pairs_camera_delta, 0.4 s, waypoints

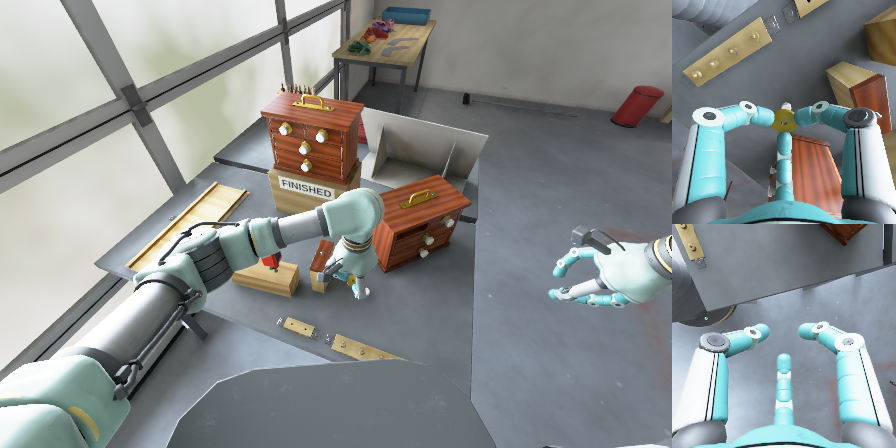R 437 120 513, -17 45 88, 89 -31 33, 40, tips 0 -28 146, 24 14 147, -24 14 147. L 42 139 656, 1 68 73, -95 -22 21, 25, tips 0 21 132, 18 -10 133, -18 -10 133. Base. Head -4 47. Camera 1509, 0 -68 -73

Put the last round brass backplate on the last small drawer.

R: position x=+0 y=+0 z=+0 grip=-1 index index_x=+0 index_y=+0 index_z=+0 middle middle_x=-1 middle_y=+0 middle_z=+0 | L: position x=-70 y=-73 z=+54 rotation rx=+0.2 ry=-13.2 rz=-14.2 grip=-15 thumb thumb_x=+0 thumb_y=-3 thumb_z=-2 index index_x=-5 index_y=+2 index_z=-2 middle middle_x=+5 middle_y=+3 middle_z=-3 | base forward=+0 left=+0 turn_left=+0.0 | head pan=-0.1 tilt=+0.0
